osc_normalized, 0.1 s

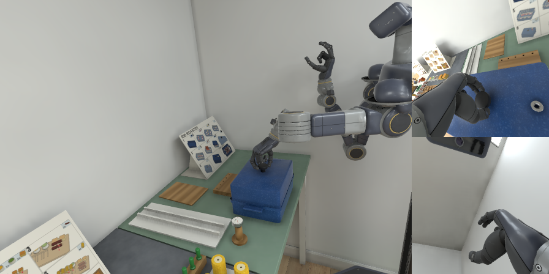R 337 -154 631, 66 13 74, -70 -26 67, 67, tips 15 6 124, 23 88 126, 6 88 125, -10 40 66, -22 39 60. L 510 151 182, 0 0 -100, -84 -55 0, 39, tips 16 -19 125, 24 -73 126, 6 -73 126, -10 -40 66, -21 -39 59. Base. Camera 186 1110 694, 50 -80 -33, -86 -49 -13

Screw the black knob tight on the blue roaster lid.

[0.000, 0.000, 0.000, 0.000, 0.000, 0.000, -0.40, 0.000, 0.000, 0.000, 0.000, 0.000, 0.000, 0.000, 0.000, 0.000, 0.000, 0.000, 0.000, 0.000, 0.000, 0.000, 0.000, 0.002, 0.003, 0.001, 0.001, -0.291, 0.51, 0.007, -0.002, -0.006, -0.006, -0.011, -0.006, 0.000, -0.012, -0.005, 0.000, 0.000, 0.000, 0.000, 0.000, 0.000, 0.000, 0.000, 0.000]
